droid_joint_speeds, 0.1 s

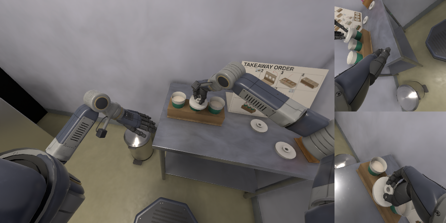R joints 25 80 -80 80 63 -64 26, 594 -34 188, -1 0 -100, 87 49 -1, 24, tips 15 25 125, 22 64 126, 4 65 125, -13 57 122, -27 59 109. L joints 76 47 -77 109 67 -90 -56, 405 251 101, 11 22 -97, -25 95 19, 29, tips 56 -104 74, 27 -143 97, 5 -153 101, -18 -145 97, -40 -123 85. Torso joints 591. Base. Camera 109 17 648, 63 14 -77, 21 -98 0

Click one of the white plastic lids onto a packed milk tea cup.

[-0.80, 0.16, 0.04, -1.03, 0.28, 0.22, -0.45, 0.90, 0.000, 0.000, 0.000, 0.000, 0.000, 0.000, 0.000, 0.000, 0.000, 0.000, 0.000, 0.000, 0.000, 0.000, 0.000, 0.00, 0.00, 0.00, 0.00, 0.00, 0.00, 0.00, 0.69, 0.000, 0.000, 0.000, 0.000, 0.000, 0.000, 0.000, 0.000, 0.000, 0.000, 0.000, 0.000, 0.000, 0.000, 0.000, -0.002, 0.000, 0.000, 0.00]
